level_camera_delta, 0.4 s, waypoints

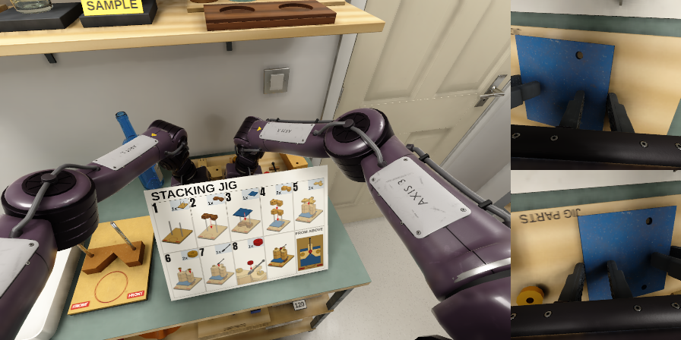R -61 634 490, -25 97 -4, -95 -25 -17, 30. L -172 634 471, 24 97 4, -95 25 -17, 31. Base. Head -11 46. Camera 1511, 0 73 69, 100 0 0

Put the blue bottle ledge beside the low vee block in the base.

R496481500500500501499 L505481501500500499499 B500500500
